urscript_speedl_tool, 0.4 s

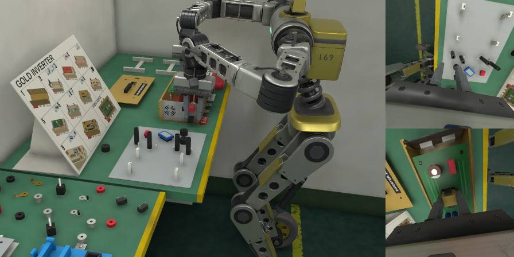R 0 591 1484, 0 100 0, 99 0 -17, 29. L 20 573 1139, 0 100 0, -96 0 27, 29. Base. Camera 710, 2 48 88, 100 -3 0

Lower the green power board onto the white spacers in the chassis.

speedl(in_tool([0.002, 0.001, 0.019, 0.00, 0.00, 0.00]), a=5) # right
rq_move(255) # right
speedl(in_tool([0.000, 0.000, 0.000, 0.00, 0.00, 0.00]), a=5) # left
rq_move(189) # left
set_base([0.000, 0.000, 0.000])
